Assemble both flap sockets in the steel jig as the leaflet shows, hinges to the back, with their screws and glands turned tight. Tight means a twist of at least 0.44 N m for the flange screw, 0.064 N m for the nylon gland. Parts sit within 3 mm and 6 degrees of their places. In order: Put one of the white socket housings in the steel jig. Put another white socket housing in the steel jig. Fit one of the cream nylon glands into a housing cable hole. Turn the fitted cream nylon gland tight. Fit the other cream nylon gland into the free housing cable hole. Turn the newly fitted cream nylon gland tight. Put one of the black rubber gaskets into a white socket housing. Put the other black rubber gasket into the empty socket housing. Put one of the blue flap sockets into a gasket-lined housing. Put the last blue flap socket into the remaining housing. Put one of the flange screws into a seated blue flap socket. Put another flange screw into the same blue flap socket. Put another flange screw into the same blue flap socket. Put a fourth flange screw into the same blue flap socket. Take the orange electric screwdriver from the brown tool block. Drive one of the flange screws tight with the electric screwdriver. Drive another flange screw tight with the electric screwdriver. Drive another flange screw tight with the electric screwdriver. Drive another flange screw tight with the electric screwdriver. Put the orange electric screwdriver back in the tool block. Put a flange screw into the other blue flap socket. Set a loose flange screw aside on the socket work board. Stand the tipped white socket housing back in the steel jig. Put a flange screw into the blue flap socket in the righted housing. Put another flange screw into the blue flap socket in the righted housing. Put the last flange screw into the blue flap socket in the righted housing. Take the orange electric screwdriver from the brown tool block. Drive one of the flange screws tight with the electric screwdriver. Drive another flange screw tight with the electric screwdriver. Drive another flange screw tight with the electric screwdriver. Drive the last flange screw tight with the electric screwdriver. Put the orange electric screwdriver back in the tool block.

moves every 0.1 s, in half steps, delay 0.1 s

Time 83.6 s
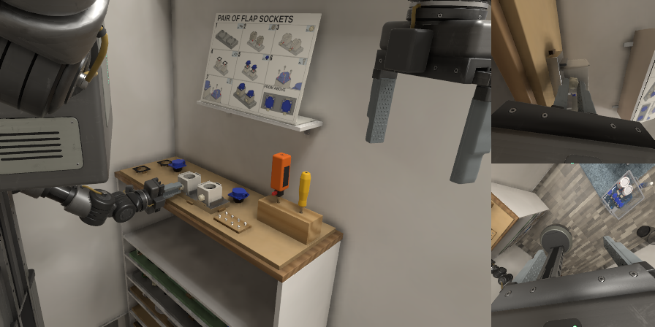C521 R544532335500600500532500405110e501450290 L449631525570500572532411468017e355591455

L500500500533500536500
L500500500530500532500
L500500500530500532500
L500500500533500536500e495498521
L500500500551500555500
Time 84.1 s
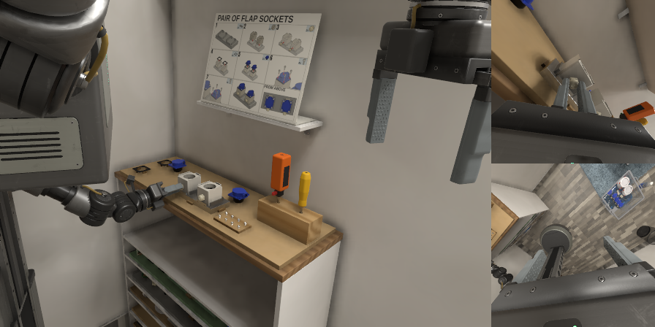C521 R544532335500600500532500405110e501450290 L449631525570500572553433449017e354591457

L500500500573500576500
L500500500586500591500
L500498500590500596500
L500500500591500597500
L501500502590500596500
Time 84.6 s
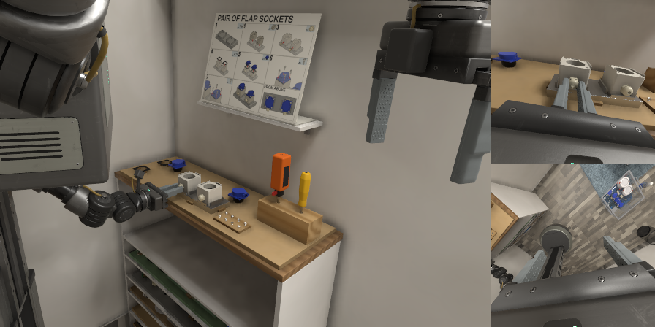C521 R544532335500600500532500405110e501450290 L449631525570500572570518431017e353590464

L501500502590500596500
L500498500591500595500e504498541
L500500500593500596500
L500500500593500596500
L500500500590500596500
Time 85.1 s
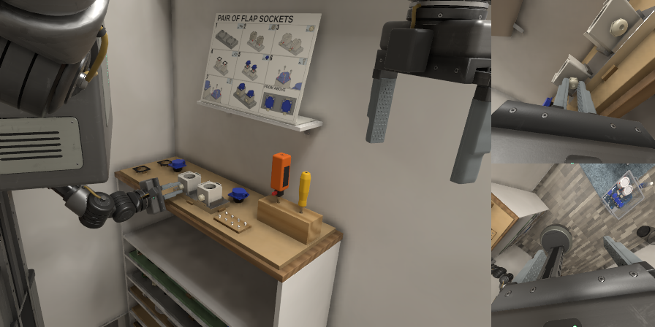C521 R544532335500600500532500405110e501450290 L449631525570500571520596480017e354590474

L501500502590500596500
L502500499590500596500
L500500500591500595500
L500500500591500595500
L501500502586500591511
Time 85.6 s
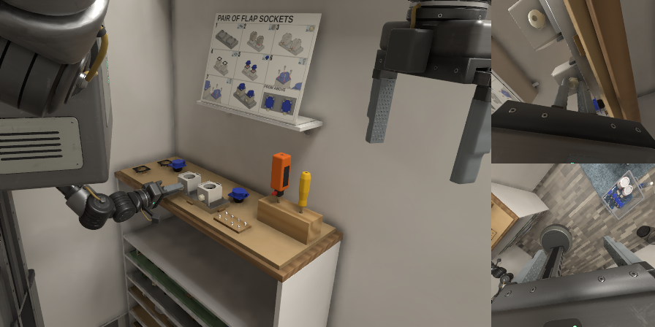C521 R544532335500600500532500405110e501450290 L449631525570500572448569550017e356590480

L500500500558500562500
L500500500
hold
L500498500494500495500
L500498500466500465500
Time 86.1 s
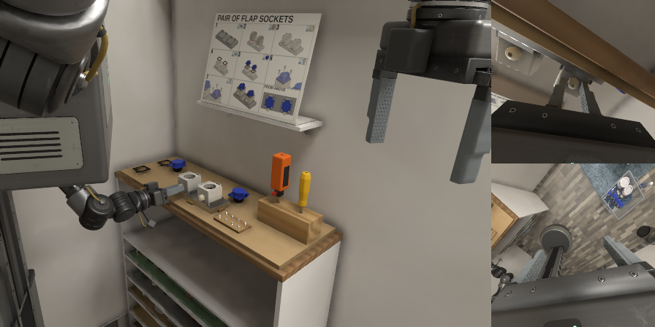C521 R544532335500600500532500405110e501450290 L449632525570500572431528567028e357590484

L500500500434500431500
L500500500415500408500
L500500500410500404500e494502477
L500500500409500403500
L500500500409500405500
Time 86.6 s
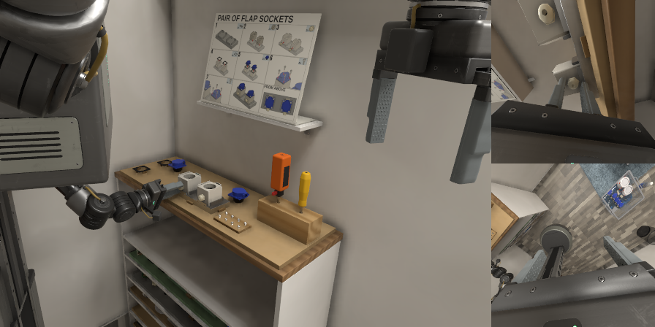C521 R544532335500600500532500405110e501450290 L449631525570500572469590531028e356590479

L499500498409500405500
L499500498407500404500
L499500498409500403500
L500500500410500404500
L500500500410500404500
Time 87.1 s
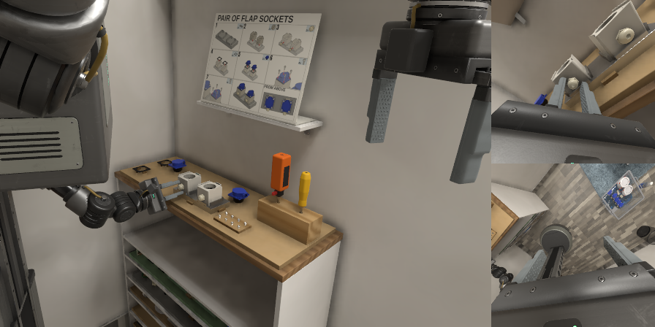C521 R544532335500600500532500405110e501450290 L449631525570500572544579458028e354590472

L500500500409500405500e498502472
L500500500409500403500
L500500500409500403500
L500500500410500404500
L500500500410502404500
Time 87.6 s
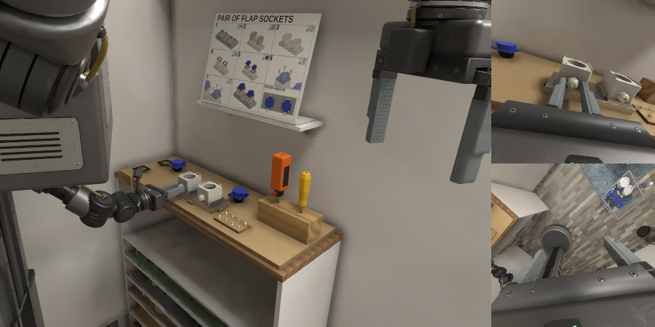C521 R544532335500600500532500405110e501450290 L449631525570500572571482432028e354591463

L500500500410502404500
L498500501410500404500
L498500501409500405500e506500467
L499500498409500405500
L499500498409500403500
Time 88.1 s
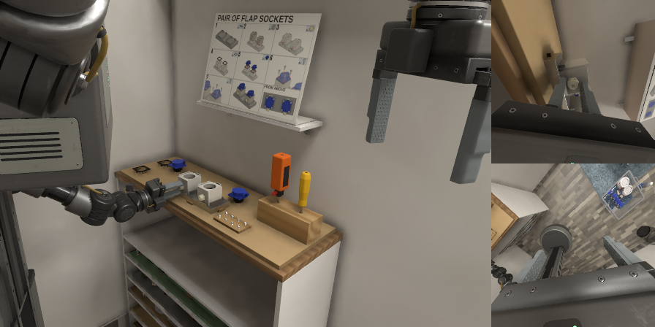C521 R544532335500600500532500405110e501450290 L449631525570500572521404480028e355591454

L500500500416500410472
L500500500444500439500
L500500500474500474500
hold
hold
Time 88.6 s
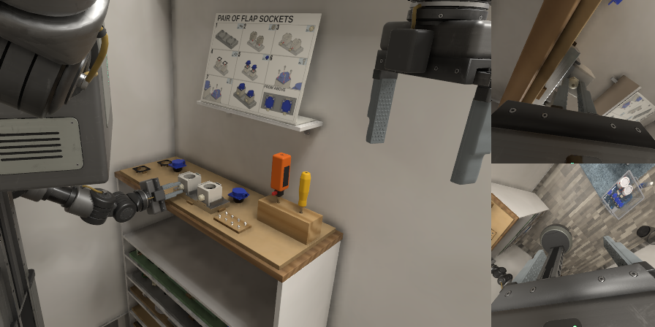C521 R544532335500600500532500405110e501450290 L449631525570500572471408528017e357592447

hold
hold
hold
L500500500533500536500
L500500500567500570500e485498535
L500500500588502592500
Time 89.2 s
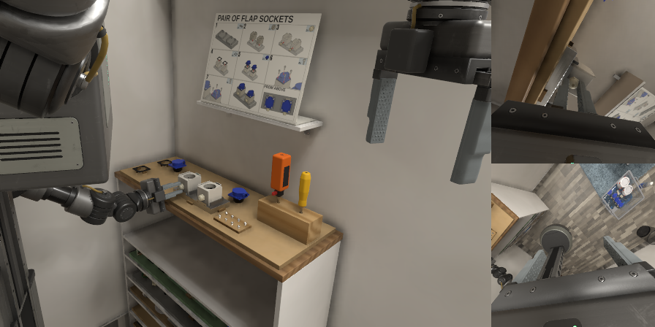C521 R544532335500600500532500405110e501450290 L449631525570500572484402515017e357592448

L501500502590502596500
L501500502590500596500
L500500500593500596500
L500500500593500596500
L500500500590500596500
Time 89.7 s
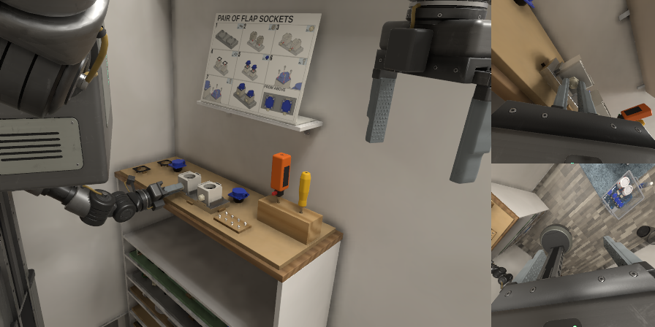C521 R544532335500600500532500405110e501450290 L449631525570500571554436446017e354591458

L501500502590498596500
L501500502590500596500e499498540
L500500500593500596500
L500500500593500596500
L500500500590500596500
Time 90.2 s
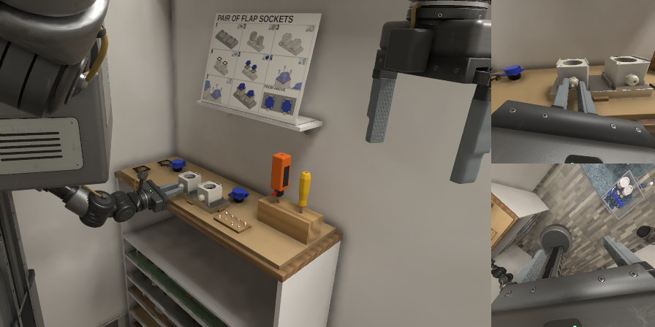C521 R544532335500600500532500405110e501450290 L449632525570500571566539436017e353590467

L501498502590500596500
L501498502591500597500
L500500500591500595500e508500539
L500500500591500595500
L502500499591500595500
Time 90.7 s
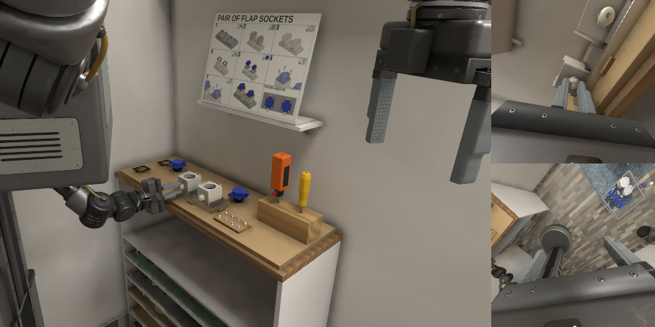C521 R544532335500600500532500405110e501450290 L449631525570500572505600495017e354590475

L503500500591500597500
L502500499591500597500
L502500499590502596500
L502500499585502589511
L500500500557502560500
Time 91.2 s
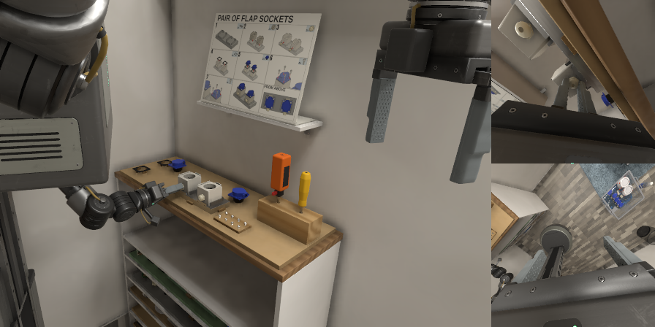C521 R544532335500600500532500405110e501450290 L449631525570500572439552559017e356590482

L500500500526500526500
hold
L500500500495500493500
L500500500467500464500
L500500500434500431500
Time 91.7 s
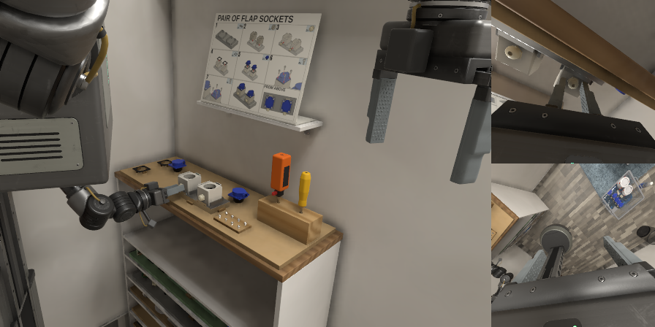C521 R544532335500600500532500405110e501450290 L449631525570500572432532566028e357590484

L500500500414500409500
L500498500409500405500
L500500500410500404500e494500477
L500498500409500403500
L498500501410500404500
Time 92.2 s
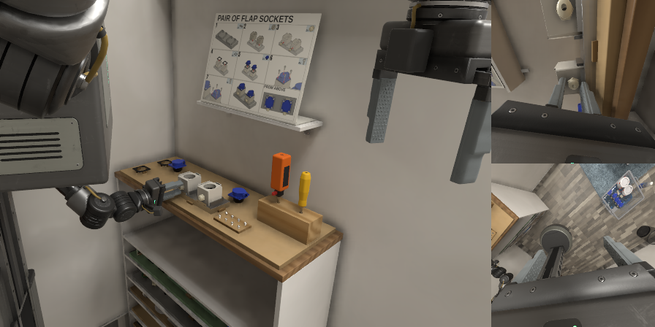C521 R544532335500600500532500405110e501450290 L449631525570500572484597516028e355590478

L500500500409500405500
L499500498407500404500
L499500498409500403500
L499500498409500403500
L500500500410502404500
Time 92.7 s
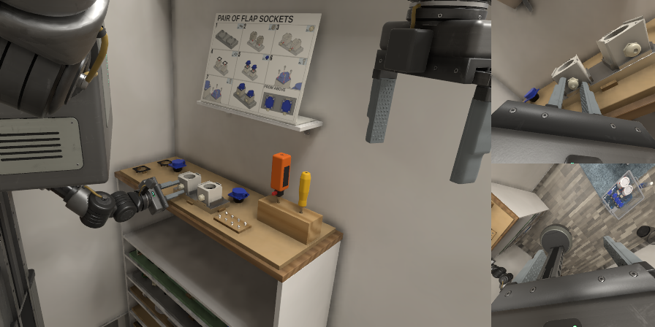C521 R544532335500600500532500405110e501450290 L449631525570500572560555442028e354590469

L500500500410502404500
L500500500410500404500e501502470
L500500500407500404500
L500500500407500404500
L500500500410500404500
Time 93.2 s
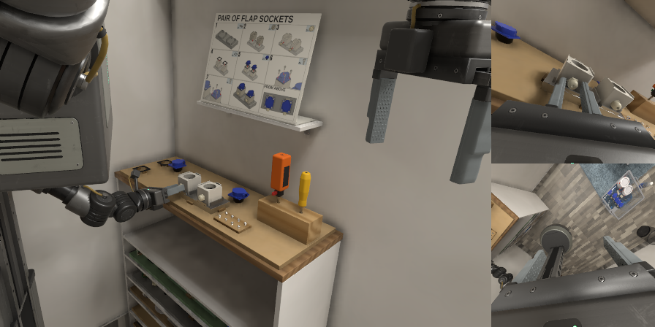C521 R544532335500600500532500405110e501450290 L449631525570500572562450439028e354591461

L500500500410500404500
L500500500410500404500
L498500501409500403500
L498500501410500404500
L500500500415502411472e509500474
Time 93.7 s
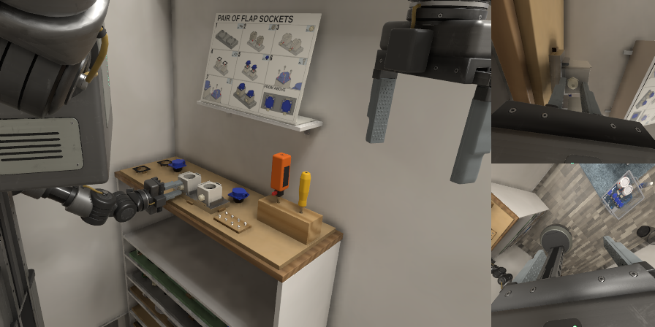C521 R544532335500600500532500405110e501450290 L449631525569500572505400495028e356592452

L500500500443502440500
L500500500474500474500
hold
L500500500500500500500
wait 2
L500500500533500536500
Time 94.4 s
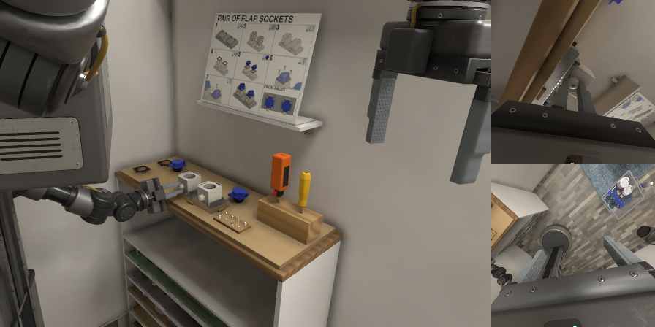C521 R544532335500600500532500405110e501450290 L449631525570500571472408528017e357592449

L500500500567500570500
L500500500588500592500
L498502501590500596500
L498500501590500596500e488498543
L500500500591500595500
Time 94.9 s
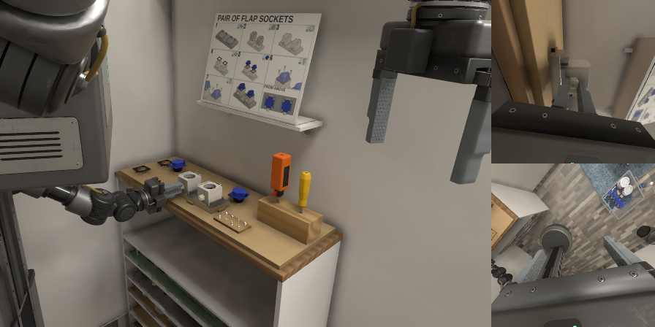C521 R544532335500600500532500405110e501450290 L449631525570500572523405478017e355591454

L500500500591500595500
L500500500590500596500
L500500500591500597500
L500498500590500596500
L500500500591500595500
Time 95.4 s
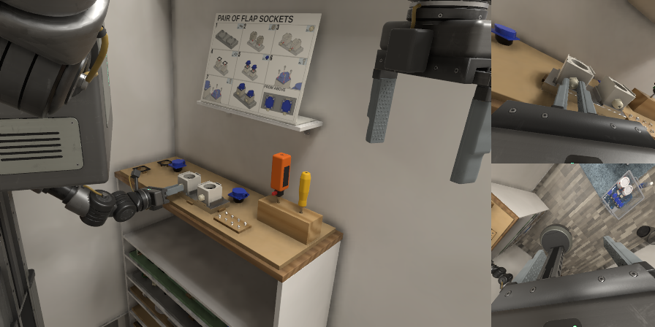C521 R544532335500600500532500405110e501450290 L449631525570500571571485431017e353591463

L500500500593500596500e504500541
L500500500591500595500
L500500500590500596500
L500500500590500596500
L502498499591500595500
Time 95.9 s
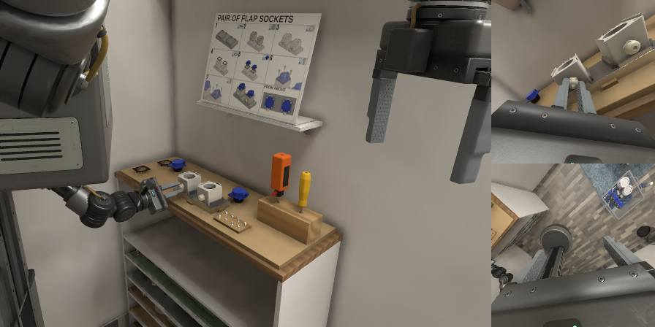C521 R544532335500600500532500405110e501450290 L449632525570500571541581459017e354590472

L502498499593500596500
L502500499588500592500
L500500500568500572500
L500500500547500550500
L500500500534500537500
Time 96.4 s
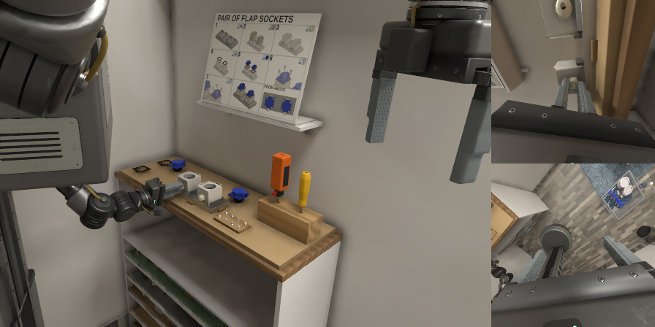C521 R544532335500600500532500405110e501450290 L449631525570500572468590531017e356590479

L502500499530500532500
L502500499530502532500
L502500499530502532500
L500500500530502532500
L500500500530500532500
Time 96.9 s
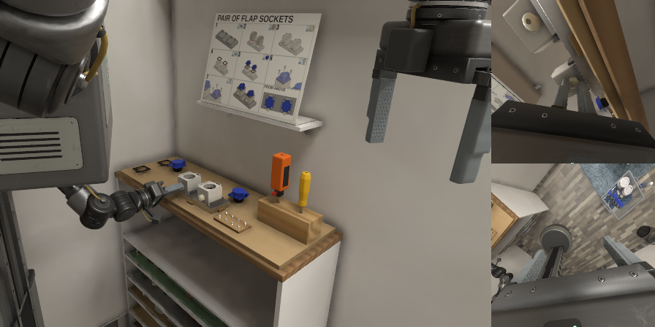C521 R544532335500600500532500405110e501450290 L449631525570500572448569550017e356590481

L500500500530500532500
L502500499530500532500
L500500500530500532500e507500517
L500502500529502531500
L500500500494500495500e498500497
